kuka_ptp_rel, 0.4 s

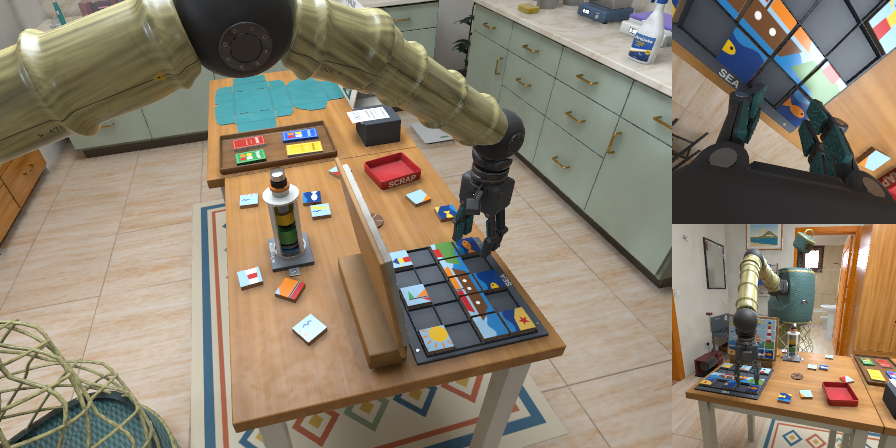R joints 113 32 6 58 -22 -54 -9, 886 -609 61, 0 0 -100, 10 99 0, 55. Torso joints 662. Base. Camera 237 -892 653, 53 57 -63, 70 -71 -6

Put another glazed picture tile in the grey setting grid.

PTP_REL {A1 -5.13, A2 -3.29, A3 9.21, A4 -6.72, A5 -5.93, A6 -4.66, A7 -32.40}
